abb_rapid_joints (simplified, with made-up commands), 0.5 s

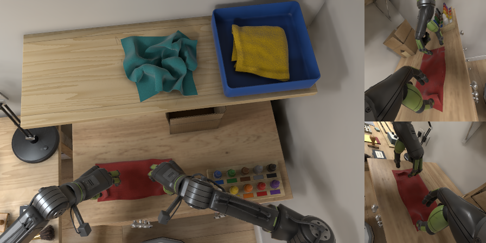R joints 39 51 -58 120 46 -59 34, 417 -123 42, -6 11 -99, 86 52 0, 44, tips 15 17 125, 23 76 125, 6 77 125, -10 40 66, -21 39 60. L joints 44 34 -58 107 58 -64 -4, 442 45 43, 1 -1 -100, -47 88 -1, 44, tips 15 -17 125, 24 -76 126, 7 -76 125, -10 -40 66, -21 -39 59. Torso joints 471. Base. Camera 277 -144 1044, 31 -8 -95, -22 -98 1
T_ROB_R: MoveAbsJ [38.7,50.9,-58.3,120.5,45.5,-59.2,33.6], v10, fine, tool0;
T_ROB_R: g_MoveTo 44.4;
T_ROB_R: Set_thumb [14.9,16.9,124.5];
T_ROB_R: Set_index [23.3,76.1,125.3];
T_ROB_R: Set_middle [6.0,76.6,125.3];
T_ROB_R: Set_ring [-9.7,39.9,65.8];
T_ROB_R: Set_little [-21.3,38.8,59.8];
T_ROB_L: MoveAbsJ [44.0,34.3,-57.8,107.0,57.6,-63.8,-4.1], v10, fine, tool0;
T_ROB_L: g_MoveTo 44.2;
T_ROB_L: Set_thumb [15.3,-17.2,124.5];
T_ROB_L: Set_index [23.7,-76.4,125.6];
T_ROB_L: Set_middle [6.5,-76.5,125.4];
T_ROB_L: Set_ring [-9.6,-40.5,66.4];
T_ROB_L: Set_little [-21.5,-38.8,59.3];
Set_torso [470.6];
Set_base [0.0,0.0,0.0];

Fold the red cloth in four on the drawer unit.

T_ROB_R: MoveAbsJ [40.6,50.6,-58.8,118.1,50.2,-57.9,27.9], v20, fine, tool0;
T_ROB_R: g_MoveTo 46.8;
T_ROB_R: Set_thumb [15.0,16.6,124.0];
T_ROB_R: Set_index [23.4,78.1,125.2];
T_ROB_R: Set_middle [6.0,77.6,125.2];
T_ROB_R: Set_ring [-9.8,39.9,65.5];
T_ROB_R: Set_little [-20.8,38.9,59.2];
T_ROB_L: MoveAbsJ [44.3,34.4,-58.1,107.6,57.9,-63.7,-5.8], v10, fine, tool0;
T_ROB_L: g_MoveTo 46.3;
T_ROB_L: Set_thumb [15.3,-16.2,124.5];
T_ROB_L: Set_index [23.7,-77.4,125.6];
T_ROB_L: Set_middle [6.5,-77.5,125.4];
T_ROB_L: Set_little [-21.3,-38.7,59.3];
